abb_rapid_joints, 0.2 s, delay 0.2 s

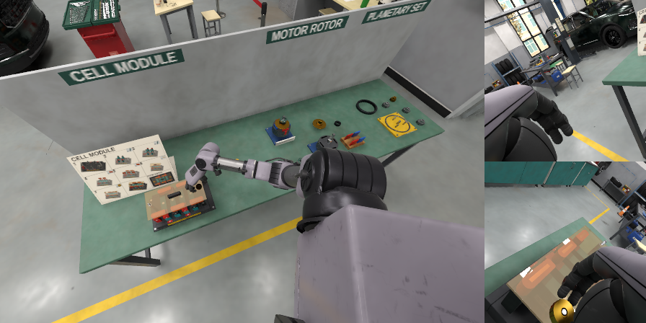R joints 3 28 85 56 -65 -54, 453 -382 948, -1 -1 -100, 71 71 -1, 40, tips 15 19 125, 23 74 125, 5 74 125, -11 40 66, -27 38 59. L joints -57 8 135 -1 -23 18, 229 275 1057, 30 -14 -94, -95 -10 -29, 42, tips 15 -18 124, 23 -75 125, 5 -75 125, -13 -76 122, -34 -76 109. Torso joints 689. Base. Camera 173 -67 1787, 10 -51 -86, -98 -19 0
T_ROB_R: MoveAbsJ [3.1,27.5,84.9,56.2,-65.0,-54.1], vmax, fine, tool0;
T_ROB_R: g_MoveTo 39.8;
T_ROB_R: Set_thumb [15.3,19.4,124.7];
T_ROB_R: Set_index [23.0,74.3,125.1];
T_ROB_R: Set_middle [5.0,74.0,125.1];
T_ROB_R: Set_ring [-11.3,40.1,65.7];
T_ROB_R: Set_little [-27.0,37.6,59.3];
T_ROB_L: MoveAbsJ [-57.3,8.4,134.6,-0.7,-22.7,17.8], vmax, fine, tool0;
T_ROB_L: g_MoveTo 41.7;
T_ROB_L: Set_thumb [15.2,-18.3,123.9];
T_ROB_L: Set_index [23.0,-75.1,125.2];
T_ROB_L: Set_middle [5.0,-75.0,125.3];
T_ROB_L: Set_ring [-13.3,-75.7,121.7];
T_ROB_L: Set_little [-34.1,-75.8,109.3];
Set_torso [688.9];
Set_base [0.0,0.0,0.0];

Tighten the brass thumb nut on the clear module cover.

T_ROB_R: MoveAbsJ [17.1,26.1,67.9,62.1,-87.7,-91.6], vmax, fine, tool0;
T_ROB_R: g_MoveTo 24.0;
T_ROB_R: Set_thumb [15.3,27.9,123.7];
T_ROB_R: Set_index [22.7,67.5,125.1];
T_ROB_R: Set_middle [5.0,65.8,125.1];
T_ROB_R: Set_ring [-11.4,40.1,65.8];
T_ROB_R: Set_little [-27.2,37.8,59.0];
T_ROB_L: MoveAbsJ [-57.4,8.5,134.6,-0.8,-22.7,17.9], vmax, fine, tool0;
T_ROB_L: g_MoveTo 42.0;
T_ROB_L: Set_thumb [15.3,-18.1,123.9];
T_ROB_L: Set_index [22.8,-74.7,125.1];
T_ROB_L: Set_middle [5.0,-74.3,125.0];
T_ROB_L: Set_ring [-13.4,-75.6,121.7];
T_ROB_L: Set_little [-34.3,-75.6,109.4];
Set_base [0.1,0.0,0.0];
